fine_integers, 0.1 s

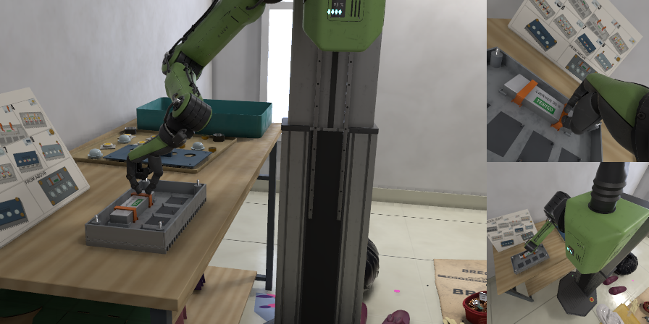R 221 -442 58, -5 -7 -100, -9 -99 7, 0, tips 13 37 122, 16 58 124, 6 44 74, -10 40 66. Base. Camera 1315 -110 461, -95 -9 -28, -10 100 2
22061,-44159,5828,30690,-1400,-741,0,1345,3682,12157,1614,5824,12355,599,4405,7356,-992,4043,6578,0,0,0

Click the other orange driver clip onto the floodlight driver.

21983,-44620,5341,30668,-1426,-811,1965,1696,2086,12655,1417,6911,12653,593,4395,7380,-990,4046,6623,2,0,2
